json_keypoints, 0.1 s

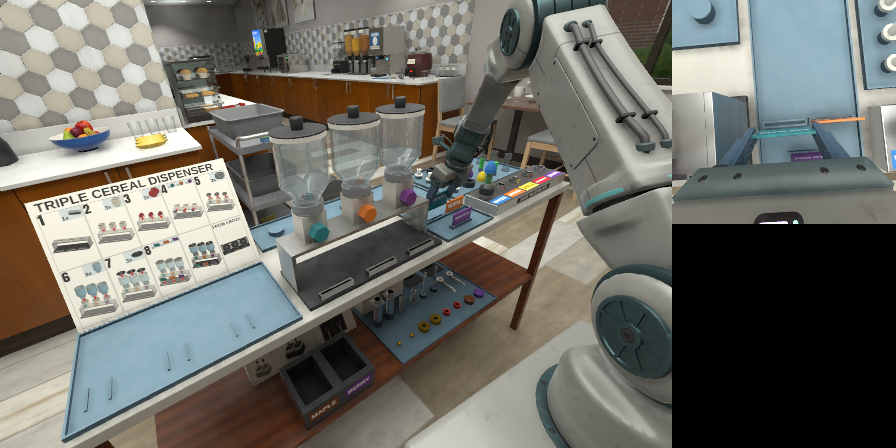R 641 -296 90, 35 3 -94, 8 -100 0, 79. Base. Camera 42 337 502, 78 -37 -50, -47 -88 -7
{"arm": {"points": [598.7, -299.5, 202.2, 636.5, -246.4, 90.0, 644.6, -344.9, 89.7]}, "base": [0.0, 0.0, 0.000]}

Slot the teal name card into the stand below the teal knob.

{"arm": {"points": [558.8, -302.4, 230.2, 596.6, -252.9, 117.9, 604.2, -343.9, 117.5]}, "base": [-0.1, 0.0, 0.000]}
